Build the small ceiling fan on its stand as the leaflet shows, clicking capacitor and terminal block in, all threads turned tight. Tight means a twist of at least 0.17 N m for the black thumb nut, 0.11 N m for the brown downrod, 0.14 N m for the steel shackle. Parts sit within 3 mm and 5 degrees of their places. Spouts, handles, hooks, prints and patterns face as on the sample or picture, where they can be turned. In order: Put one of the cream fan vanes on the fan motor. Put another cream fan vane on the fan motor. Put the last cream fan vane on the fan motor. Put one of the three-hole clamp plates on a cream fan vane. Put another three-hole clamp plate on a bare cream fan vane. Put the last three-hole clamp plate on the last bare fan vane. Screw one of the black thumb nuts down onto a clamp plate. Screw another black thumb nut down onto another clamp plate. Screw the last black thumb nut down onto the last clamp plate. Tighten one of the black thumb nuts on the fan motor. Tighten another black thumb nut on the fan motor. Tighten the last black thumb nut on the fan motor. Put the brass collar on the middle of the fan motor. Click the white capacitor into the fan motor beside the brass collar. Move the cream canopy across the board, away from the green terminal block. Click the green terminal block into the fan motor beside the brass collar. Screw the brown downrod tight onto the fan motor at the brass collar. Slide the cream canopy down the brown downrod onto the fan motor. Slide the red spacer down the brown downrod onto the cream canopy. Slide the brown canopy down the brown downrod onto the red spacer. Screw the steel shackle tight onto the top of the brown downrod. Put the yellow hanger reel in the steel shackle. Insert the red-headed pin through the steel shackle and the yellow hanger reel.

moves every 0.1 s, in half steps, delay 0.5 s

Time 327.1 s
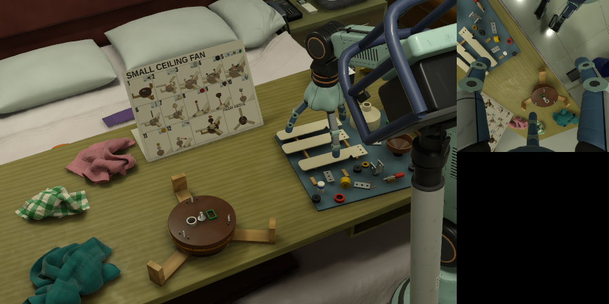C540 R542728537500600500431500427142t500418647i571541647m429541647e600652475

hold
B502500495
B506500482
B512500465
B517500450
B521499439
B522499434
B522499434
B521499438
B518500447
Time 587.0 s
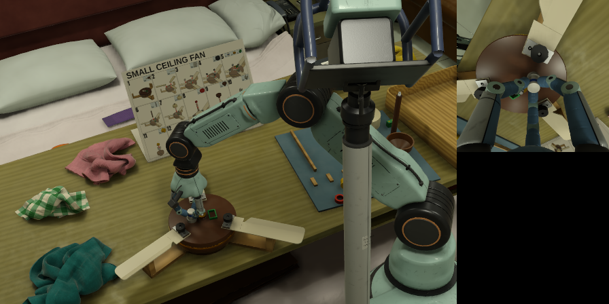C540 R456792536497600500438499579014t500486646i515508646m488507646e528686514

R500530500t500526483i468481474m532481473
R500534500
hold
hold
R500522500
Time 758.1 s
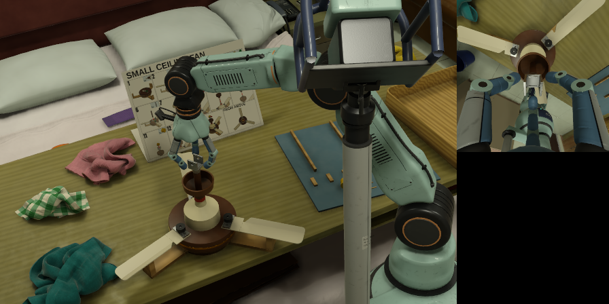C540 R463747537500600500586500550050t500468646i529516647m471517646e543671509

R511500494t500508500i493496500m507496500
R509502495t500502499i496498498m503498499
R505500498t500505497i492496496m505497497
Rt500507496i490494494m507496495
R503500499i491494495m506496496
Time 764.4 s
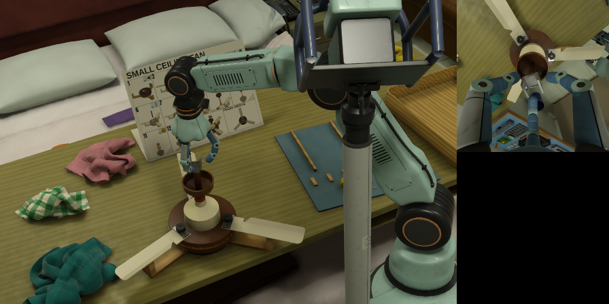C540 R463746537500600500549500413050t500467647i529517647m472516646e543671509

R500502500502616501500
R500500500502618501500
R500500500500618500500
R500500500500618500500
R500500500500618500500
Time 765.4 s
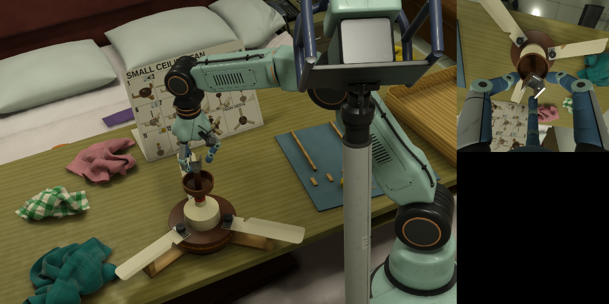C540 R463746537500600500401500512050t500467647i529517647m472516646e543671509

R500500500500618500500
R500500500500618500500
R500500500502618501500
R500500500502618501500
R500500500500610500500
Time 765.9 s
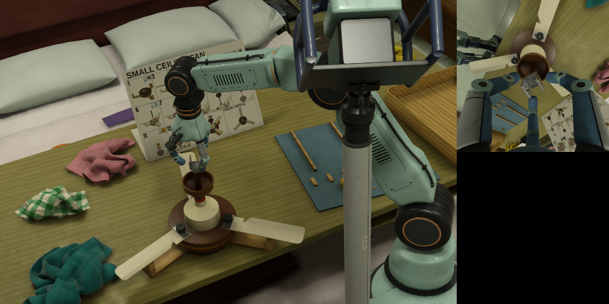C540 R463746537500600500467500594050t500467647i529517647m472516646e543671509

R500500500500598500500
R500500500500564500500
R501500498500532500500
R500500500500512500500
R500500500500504500500
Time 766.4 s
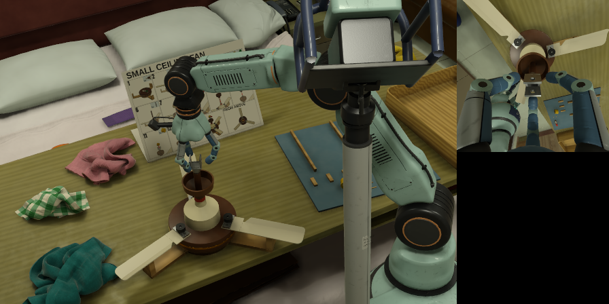C540 R463746537500600500568500573050t500467647i529517647m472516646e543671509

R500500500500502500500
hold
hold
R500500506t500512500i489494500m510494500
R499500513500498500500
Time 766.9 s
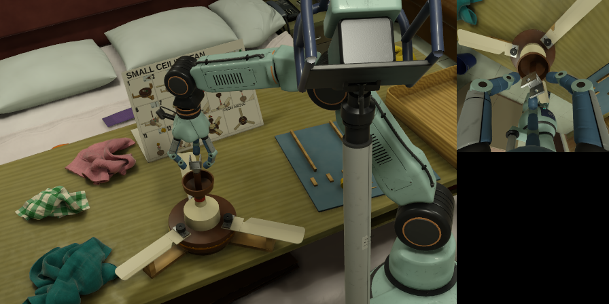C540 R463746537500600500588500548050t500467647i529517647m472516646e543671509

R499500513t500512500i489493500m510494500
R500500511502498501500t500502499i497498499m503498499
Rt500506496i495497496m508495495
Rt500510495i491495494m514492493
Ri491495494m514492493
R499498504500492500500t500511496i493496497m514492494
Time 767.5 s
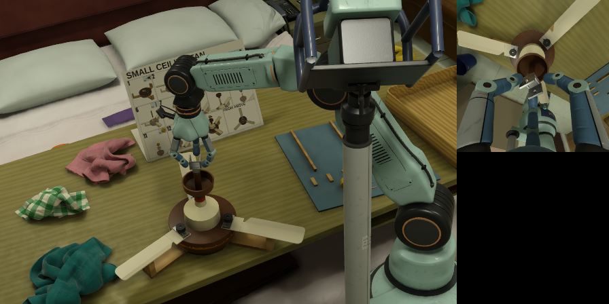C540 R463746538500600500588500548033t500476647i520512647m478513647e543671510

R497498503500450500500m514491494
R493498501500408500500
R492498499498388499500t500511496m511490494
R491498496498384499500
R491498494500382500500t500512496i499499500m510489495
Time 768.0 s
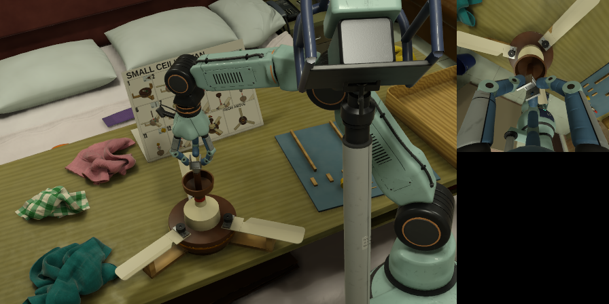C540 R463746539500600500587500549023t500477646i510506641m480513646e543671510

R494498493499384502500
R497498492497382501500
R497498492500382500500t500512495i498499499m511488493
R499500491500382500500
R502498490500382500500
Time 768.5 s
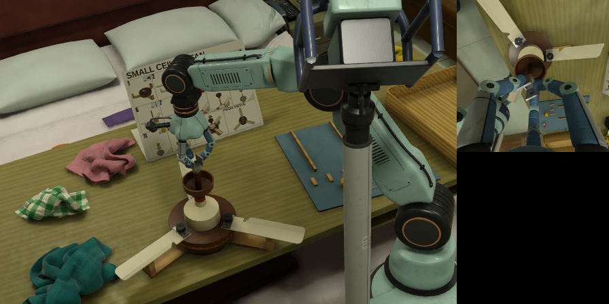C540 R461746538500600500517500598020t500478646i508505641m482513646e541672510

R503498493500384500500i499500500m511487494
R505498493500384500500
R507498494498382499500
R506498496498384499500
R508498497500384500500
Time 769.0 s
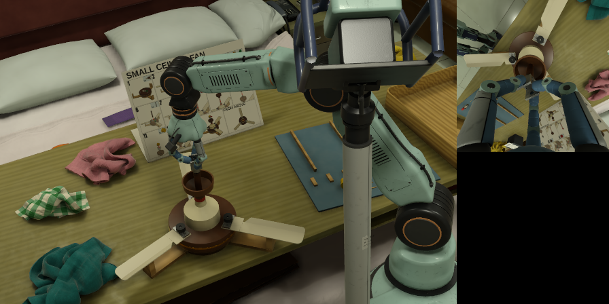C540 R461746536500600500420500560018t500478647i506503640m482513646e542672509

R509498499500384500500t500513495m510486493
R508498501500382500500
R507498503500388500500
R506498502500414500500
R503498503500442500500
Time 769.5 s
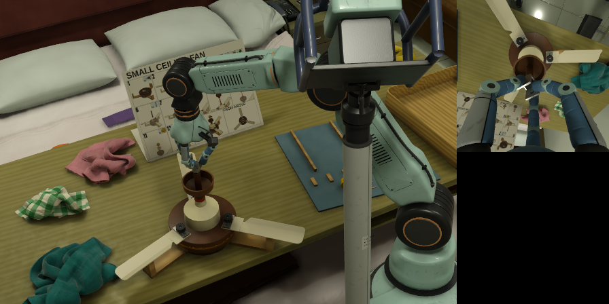C540 R463746535500600500409500458018t500478647i505503640m483513646e544670508

R503496503500456500500
R501496503500462500500t501510496i503502502m506488496
R502496501500476500500t501507498i507504504m503491498
R500494500500494500500
R498492499500516500500t501508497i504502502
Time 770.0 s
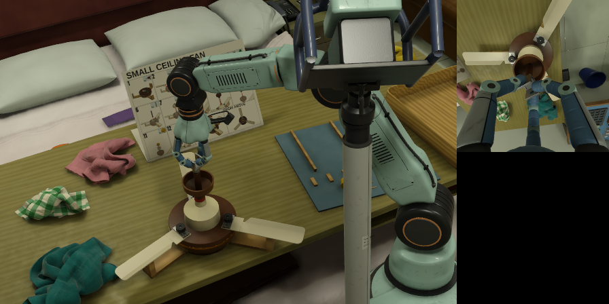C540 R465746535500600500481500402018t500478647i505503640m482512646e545669508

R499494497500532500500
R499494497500536500500
R499494497500534500500t501509497i499499500m506490496
R499496497500522500500t501510496i497498499m508489495
R498498499500510500500t501511496i496498498m510488494
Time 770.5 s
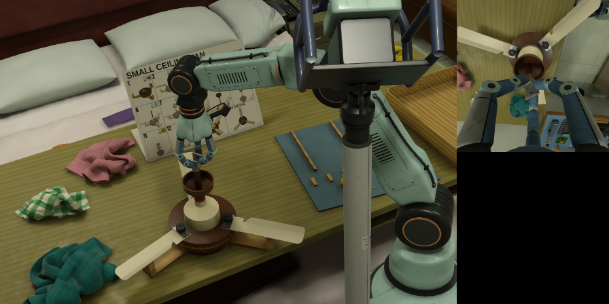C540 R465745536500600500501500400023t500478647i511507644m481512647e545669508

R500500500500504500500t501512495i495497497m511487493
R500500500i496497497m512486492
Rt501513495i496498498m513485492
Ri498499499
Rm512485492
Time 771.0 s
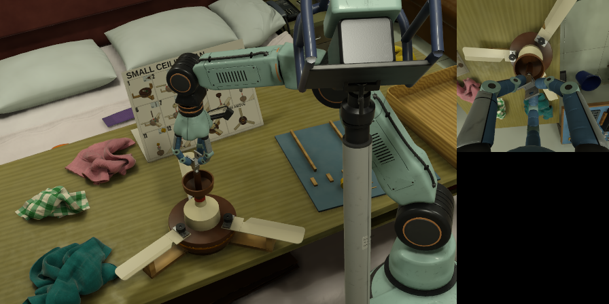C540 R465743535500600500475500403022t500478647i510506643m480513647e545669508

Rt501513494
R500500500500502500500
R499500502496508499500
R499502502494512498500
R499504502496508499500
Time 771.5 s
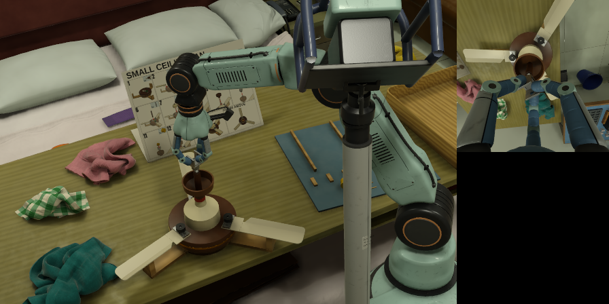C540 R464743535500600500474500403017t500479647i505503640m482513647e545669508

R500506500
R501506498t501512495m511484492
R501506498
R500508500
R500508500
R500506500
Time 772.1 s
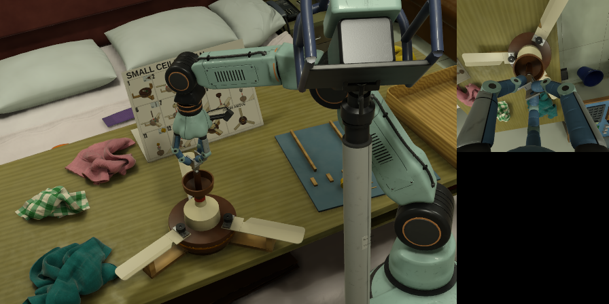C540 R464744535501600497468498405017t500479647i505503640m482513647e544670509

R498502499
hold
Rt501512495m510484493
hold
hold
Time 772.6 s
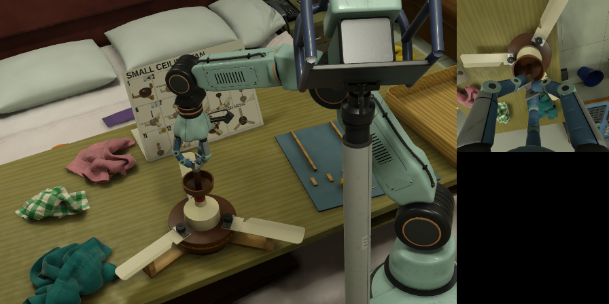C540 R465746535501600497468498405017t500479647i505503640m482513647e544670509

R497502497498546499500t501512495i501500501m509484494
R493502495500592500500
R491504496500608500500t501511495i501501501m508485494
R491504496500610500500t501511495m508486494
R492502499500610500500t501511495i501501500
R491502501500612500500t501511495
R492504503500610500500
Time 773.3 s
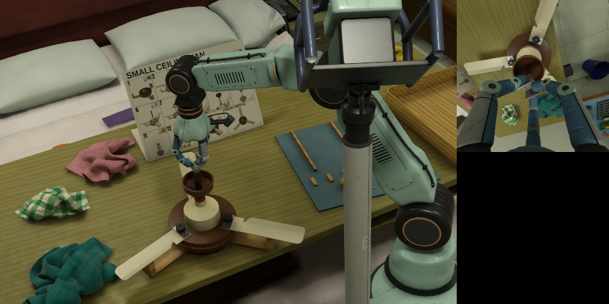C540 R464746535501600497439498421017t500479647i505503641m481512647e544670509

R492502503500610500500
R493502506500612500500
R495502507500610500500
R497502507502610501500
R500502506502610501500t501510496
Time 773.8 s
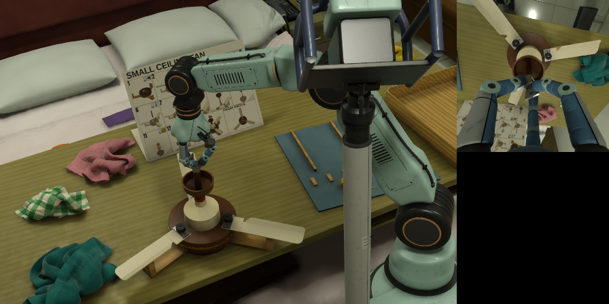C540 R462746535497600498401498511018t500479647i506504641m481512647e544670509

R500502506500610500500
R501502507500610500500
R504502506500610500500
R504502506500610500500
R507502505500612500500
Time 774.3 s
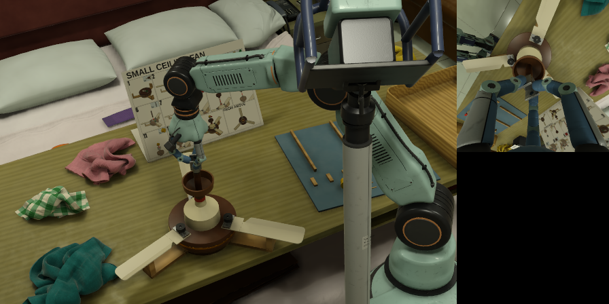C540 R460746537497600502459497591018t500479646i507504641m481513647e543671509

R507502503502610501500
R508502501502610501500
R507502499500610500500
R508502497500612500500
R508502497500604500500
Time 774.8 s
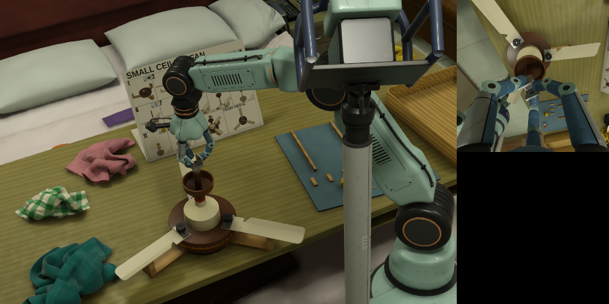C540 R461746539500600503557498582018t500479646i507504641m481513647e542671509

R503502497500564500500
R501502498501524498500
hold
R499502497500500500500
hold
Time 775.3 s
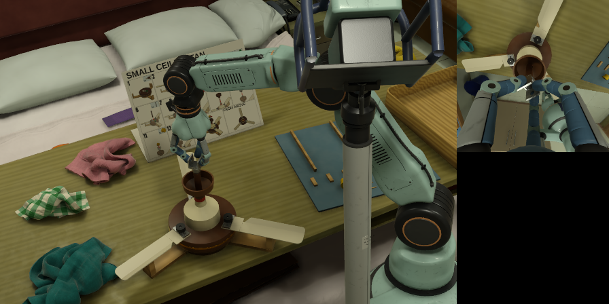C540 R464746539502600502600498495018t500479646i507504641m482513647e543671510

Rt501507497m505489496
Rt500503499m502496499
Rt500499500i501501500m499501500
Rt500497500i503502500m497501500
Rt500495500i505503501m495502500
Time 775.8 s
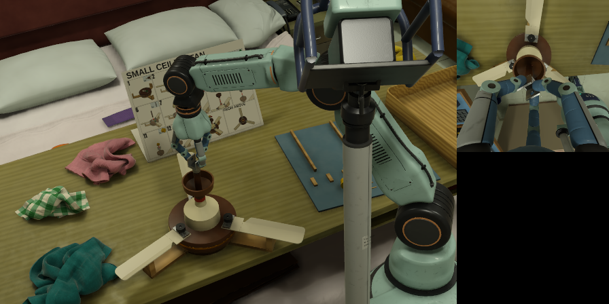C540 R464746539503600502599498484018t500479646i507504641m482513647e543671510

Rt500488500i516509504m488504500
Rt500487500i517509505m487503500
Rt500493500i515508504m493501500
Rt500499500i509505502m499499500
Rt500502500
Rt500502500
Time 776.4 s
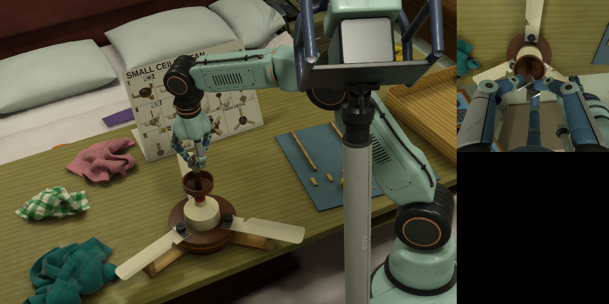C540 R464746539503600502599498484030t500473647i512507642m477516647e543671510

hold
hold
R498500499
hold
R499502497499500502500
R500502496
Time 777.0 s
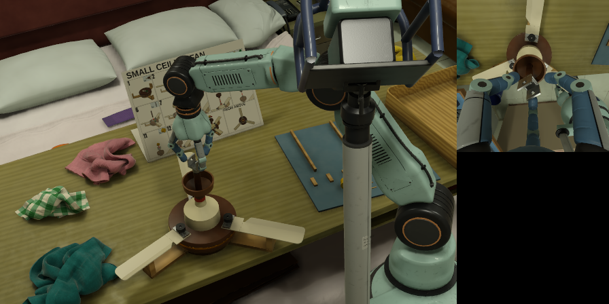C540 R464746539503600502599498485049t500467647i527516646m471517647e543671510

R498500495499500502500
R496500494497500501500
R496500494497500501500
R498502495499498504500
R499500497499486502500
R500500500500470500500
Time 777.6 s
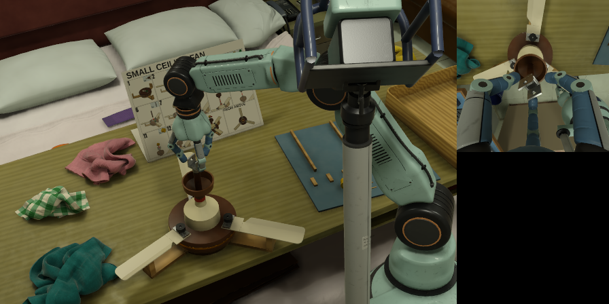C540 R463747538502600502599499485049t500467647i527516646m472517647e543671509

R498500499500450500500
R500500500500430500500
R500500500498406499500
R500500500498390499500
R500500500500384500500
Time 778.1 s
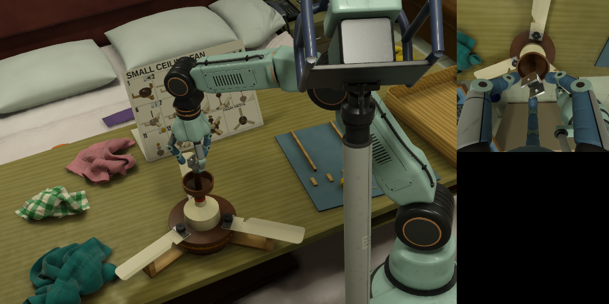C540 R463747537500600500600500496049t500467647i527516646m472517647e543671509

R500500500500384500500
R500500500498384499500
R500500500498382499500
R500500500500382500500
R500500500499384502500
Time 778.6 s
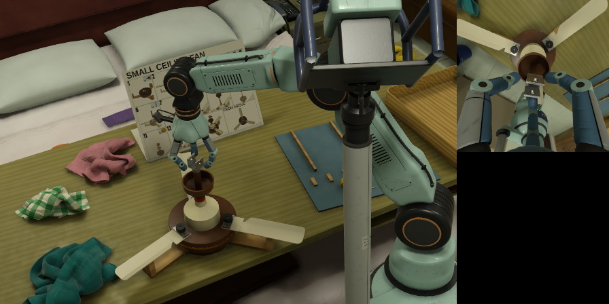C540 R463747537500600500567499574049t500467647i527516646m472517647e543671509

R500500500498382499500
R499500502498382499500
R499500502500384500500
R500500500500384500500
R501500498500384500500
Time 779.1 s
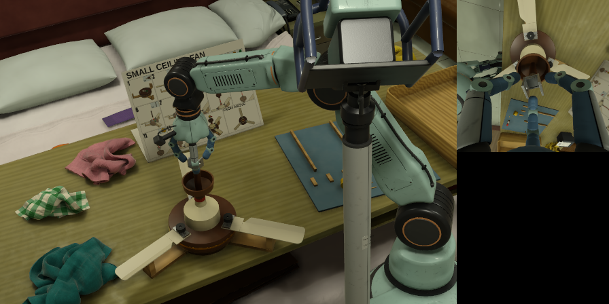C540 R463747537500600500465500594049t500467647i527516646m472517647e543671509

R500500500498384499500
R500500500498384499500
R500500500500382500500
R500500500500382500500
R500500500500384500500
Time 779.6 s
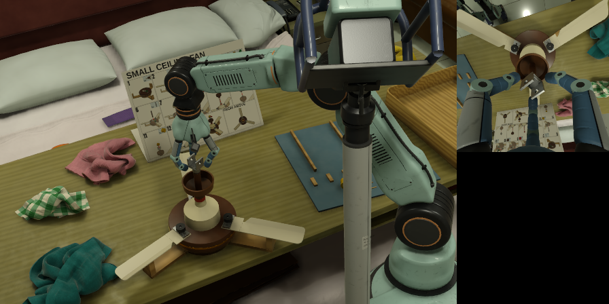C540 R463747537500600500401500511049t500467647i527516646m472517647e543671509

R500500500500382500500
R500500500500386500500
R500500500500390500500
R500500500500402500500
R500500500500436500500
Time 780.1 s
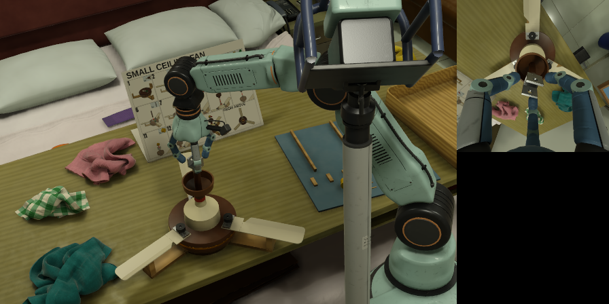C540 R463747537500600500445500417049t500467647i527516646m472517647e543671509

R500500500500470500500
R500500500500488500500
R500500500500496500500
R500500500500498500500
hold
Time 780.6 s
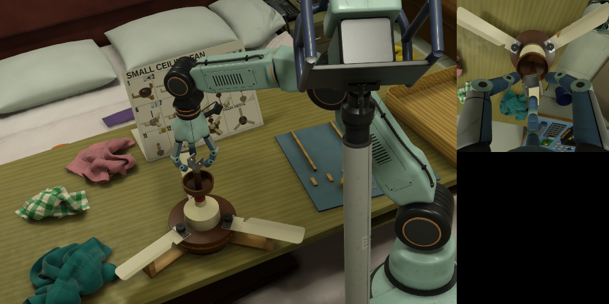C540 R463747537500600500531500405049t500467647i527516646m472517647e543671509

hold
R498500495500498500500t500512500i490495500m510494500
R493498491500494500500
R493498491500492500500t500503500i499499500m502498500
R495498491500494500500t500502498i497498498m504498498
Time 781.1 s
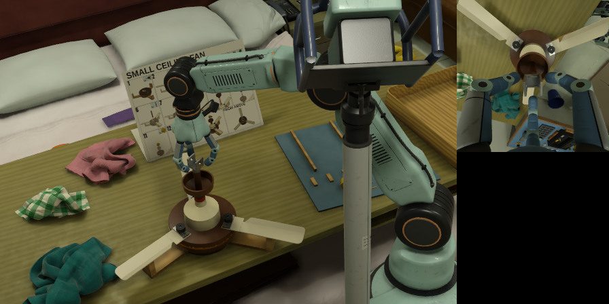C540 R463747537500600500537500407049t500467647i527516646m472517647e543671509

Rt500505497i492495496m506496496
Rt500507497i491495496m508495496
Rt500504499i495497499m504498499
R499500502500508500500i498498499m499501501
R497500503500548500500i498497500
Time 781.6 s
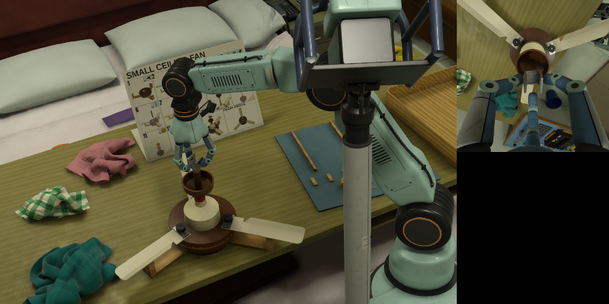C540 R461746535500600500541500409036t500474647i523513646m478513646e542671509

R495500507500592500500
R494500509500614500500i497496499m500500501
R496500509500618500500t500504499i495495498m502499500
R501500509502618501500t500505499m503498499
R503500510502616501500t500506498i493494497m504498498
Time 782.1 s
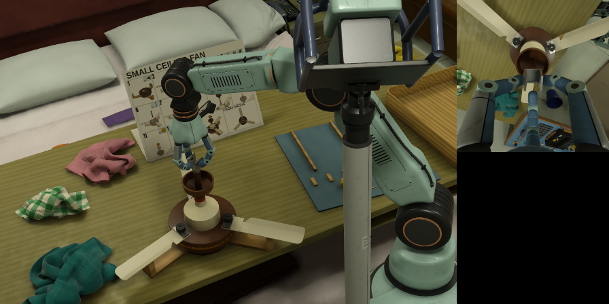C540 R461746535500600500527500404029t500476646i520513646m483510644e542671509

R503500510500618500500t500507498m504498498
R505500509500618500500t500508497i492492496m504498498
R506500507500616500500i493492496
R509500506500616500500t500509497i491491496m503498499
R509500504500618500500
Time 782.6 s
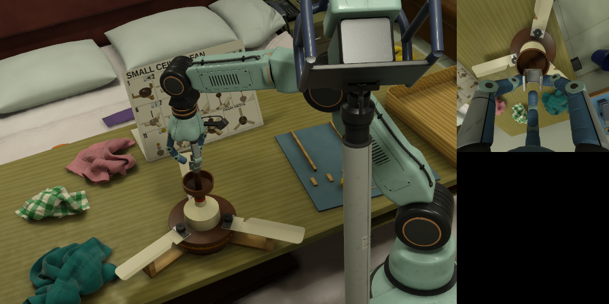C540 R460746538500600500428500431026t500477646i519512646m485509644e541672510

R511500500502618501500
R510500497502618501500
R508500497500618500500t500509497i492489495m501499500
R508500497500618500500
R507500494500618500500
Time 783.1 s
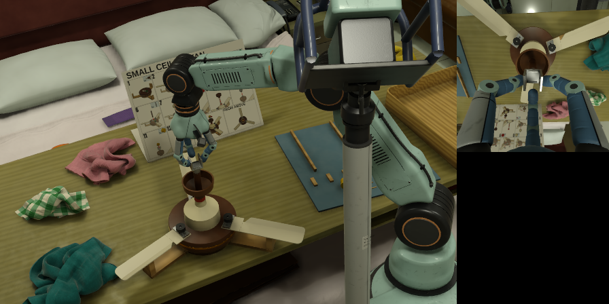C540 R462746539500600500406500533022t500477646i518512646m490506642e542672510

R506500491500618500500
R504500491500616500500
R502500490500618500500
R500500489500618500500
R497500490500618500500
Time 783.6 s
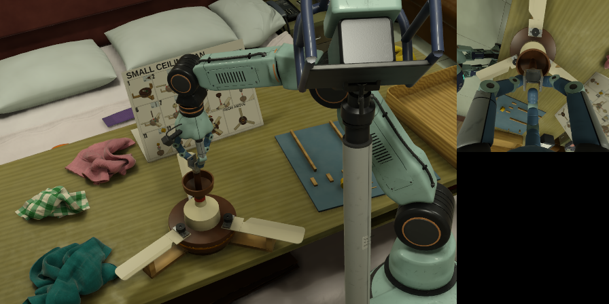C540 R465746538500600500487500599021t500477646i518512646m491505642e545670510

R495500491501616498500t500510496i492488495
R493500491501618498500
R492500493502610501500
R495500496502570501500
R498500499500526500500
